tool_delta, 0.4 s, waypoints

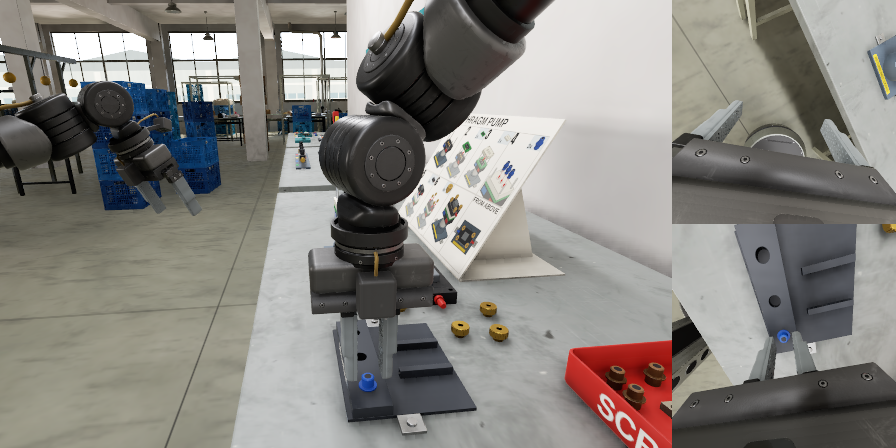R 28 255 343, 0 100 0, 100 0 10, 24. L -310 187 734, 32 91 27, 81 -11 -58, 110. Base. Camera 298, -1 29 96, 100 2 0

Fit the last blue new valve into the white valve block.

R501500510500500500500 L500500500 B500500500
